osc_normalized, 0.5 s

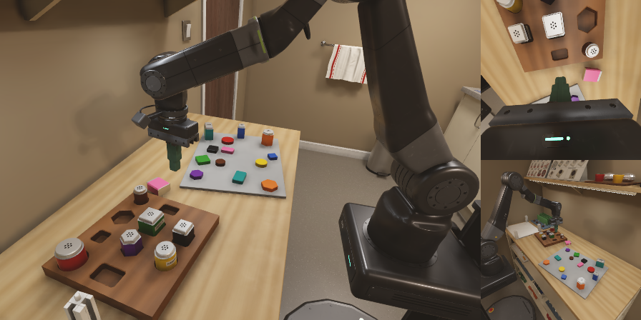R 627 13 147, 0 0 -100, 97 -25 0, 0. Camera 384 537 497, 13 -86 -50, -98 -20 8

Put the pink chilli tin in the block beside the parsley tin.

[0.078, -0.068, -0.038, -0.087, 0.033, -0.359, 1.00]
